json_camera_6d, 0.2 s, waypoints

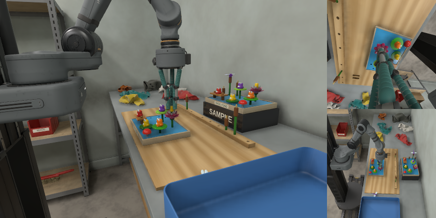R 30 -13 670, 4 96 27, -18 27 -95, 12. Base. Camera 279, -5 -96 -26
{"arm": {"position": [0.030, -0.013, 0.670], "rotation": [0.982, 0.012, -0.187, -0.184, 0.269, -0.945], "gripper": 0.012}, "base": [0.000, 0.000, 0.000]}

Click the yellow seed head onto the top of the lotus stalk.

{"arm": {"position": [0.031, -0.009, 0.671], "rotation": [0.982, 0.013, -0.188, -0.184, 0.269, -0.945], "gripper": 0.003}, "base": [0.000, 0.000, 0.000]}
